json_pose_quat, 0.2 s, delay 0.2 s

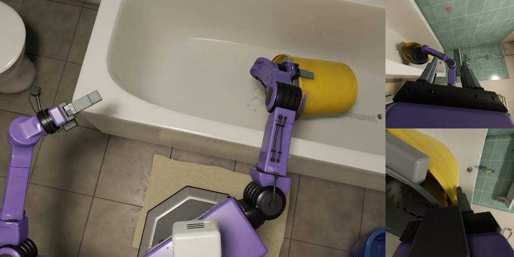R 330 -721 359, -52 -77 -38, -7 -40 91, 34. L 554 -5 759, -5 -100 -6, -35 -4 94, 55. Camera 168 -53 1715, 17 -13 -98, -55 -84 1
{"right": {"position": [0.330, -0.721, 0.359], "rotation": [0.517, 0.812, -0.175, -0.208], "gripper": 0.034}, "left": {"position": [0.554, -0.005, 0.759], "rotation": [0.677, 0.714, -0.145, 0.104], "gripper": 0.055}}

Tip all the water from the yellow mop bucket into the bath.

{"right": {"position": [0.331, -0.720, 0.363], "rotation": [0.531, 0.802, -0.176, -0.210], "gripper": 0.000}, "left": {"position": [0.553, -0.004, 0.759], "rotation": [0.678, 0.713, -0.145, 0.105]}}
